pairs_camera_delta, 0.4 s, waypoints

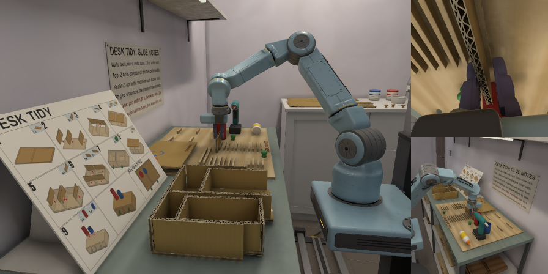R 60 -6 1152, 3 96 26, -99 -1 16, 15. Base. Camera 1205, -3 -96 -26

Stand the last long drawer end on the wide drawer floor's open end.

position x=+0 y=+0 z=+0 rotation rx=-0.2 ry=-0.2 rz=+0.5 grip=-15 | base forward=+0 left=+0 turn_left=+0.0
